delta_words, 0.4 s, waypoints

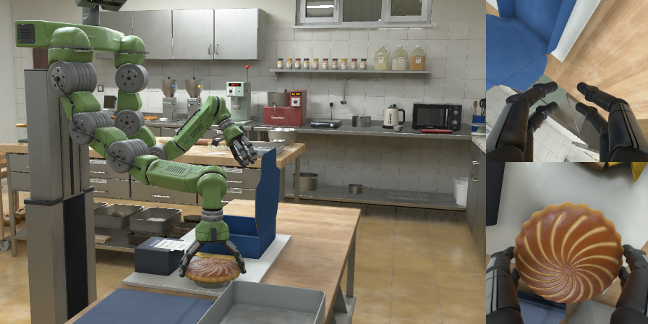R -81 546 1443, 0 100 -1, 99 1 15, 126, tips 18 -81 141, 18 86 138, -18 86 138, -18 -82 141. L 26 327 2021, 53 80 -29, -18 44 88, 29, tips 18 23 147, 18 -22 147, -18 -22 147, -18 22 147. Base. Camera 591, 0 16 99, 100 -1 0

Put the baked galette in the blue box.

R up 14 ccw 1t500508503i500485507m500485507r500518507 L right 1 tipaway 0 open 1t500501500i500500500m500500500r500500500 B500500500
